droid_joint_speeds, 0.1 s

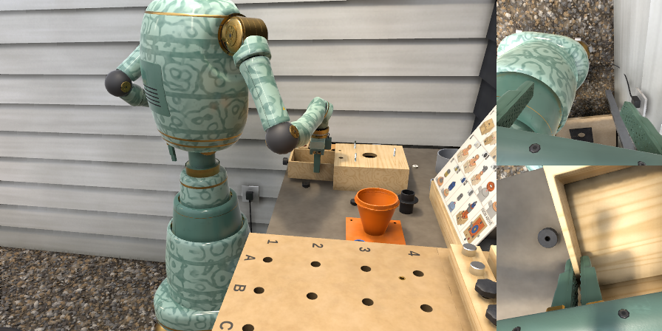R joints -3 37 -19 118 71 -116 114, 303 -281 778, 0 3 -100, 71 71 2, 6. L joints -57 -10 16 129 39 -77 113, 45 266 728, 6 -10 -99, 91 40 1, 110. Torso joints 364. Base. Camera -647 -1344 1395, 49 78 -39, 84 -54 -4

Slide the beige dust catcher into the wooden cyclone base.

[0.01, 0.01, 0.01, -0.05, -0.01, 0.04, -0.06, 1.00, 0.00, 0.00, 0.00, 0.00, 0.00, 0.00, 0.00, 0.00, 0.000, 0.000, 0.000, 0.00]
